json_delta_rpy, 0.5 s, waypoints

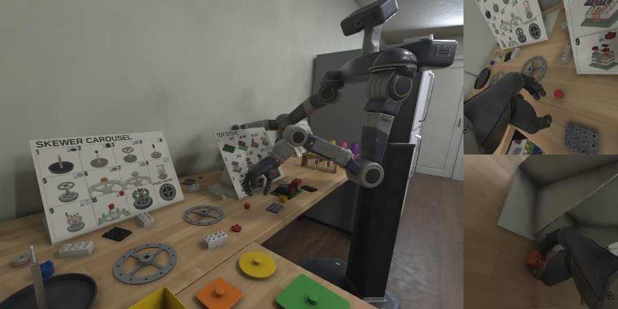R 532 -274 21, 20 11 -97, -49 87 0, 26, tips 15 26 124, 23 67 125, 6 67 125, -10 40 59, -22 40 53. L 508 224 77, -1 1 -100, -100 0 1, 38, tips 15 -20 124, 24 -73 126, 6 -73 125, -10 -40 66, -21 -40 59. Base. Camera 634 961 373, -4 -98 -21, -100 3 2

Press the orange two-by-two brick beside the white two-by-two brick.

{"right": {"position": {"x": -2.0, "y": 0.8, "z": 82.6}, "rotation": {"roll": 0.1, "pitch": 0.4, "yaw": -0.6}, "grip": 0.12, "thumb": {"thumb_x": 3.7, "thumb_y": 30.5, "thumb_z": -11.7}, "index": {"index_x": -1.9, "index_y": -16.8, "index_z": -5.2}, "middle": {"middle_x": -0.5, "middle_y": -15.4, "middle_z": -6.0}, "ring": {"ring_x": 0.1, "ring_y": 1.8, "ring_z": -2.7}, "little": {"little_x": -0.3, "little_y": 1.9, "little_z": -2.6}}, "left": {"thumb": {"thumb_x": 0.0, "thumb_y": -0.1, "thumb_z": 0.0}, "index": {"index_x": -0.9, "index_y": -0.9, "index_z": 0.0}, "middle": {"middle_x": 0.0, "middle_y": -0.8, "middle_z": 0.0}, "ring": {"ring_x": -0.1, "ring_y": 0.1, "ring_z": -0.1}, "little": {"little_x": 0.3, "little_y": 0.0, "little_z": 0.1}}, "base": {"forward": 0.1, "left": -0.1, "turn_left": 0.0}}
